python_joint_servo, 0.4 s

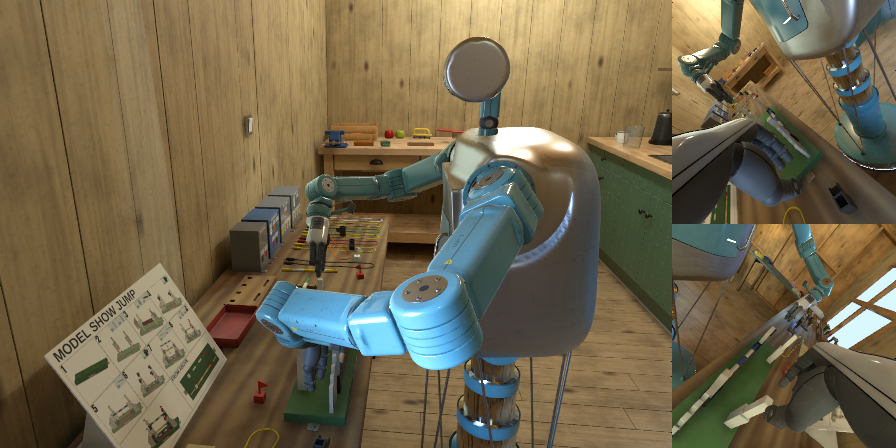R joints 55 47 -56 103 94 -68 -46, 428 -144 213, 0 8 -100, 3 100 8, 18, tips 15 23 124, 16 70 125, 6 43 74. L joints 61 68 -76 106 109 -60 -71, 370 261 162, 0 0 -100, 10 99 0, 25, tips 16 -27 124, 22 -67 126, 4 -67 125. Torso joints 363. Base. Camera 208 1074 725, 14 -94 -30, -99 -14 -1
right.servo_j([0.957, 0.828, -0.975, 1.806, 1.646, -1.181, -0.803])
right.gripper.move(0.018)
right.move_thumb(0.015, 0.023, 0.124)
right.move_index(0.016, 0.070, 0.125)
right.move_middle(0.006, 0.043, 0.074)
left.servo_j([1.056, 1.186, -1.324, 1.852, 1.900, -1.045, -1.242])
left.gripper.move(0.025)
left.move_thumb(0.016, -0.027, 0.124)
left.move_index(0.022, -0.067, 0.126)
left.move_middle(0.004, -0.067, 0.125)
torso.move(0.363)
base.move(0.000, 0.000, 0.000)

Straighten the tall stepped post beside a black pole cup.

right.servo_j([0.907, 0.813, -0.989, 1.762, 1.629, -1.145, -0.876])
right.gripper.move(0.009)
right.move_thumb(0.015, 0.029, 0.123)
right.move_index(0.016, 0.066, 0.125)
right.move_middle(0.006, 0.044, 0.074)
left.servo_j([1.057, 1.186, -1.325, 1.851, 1.899, -1.046, -1.243])
left.gripper.move(0.026)
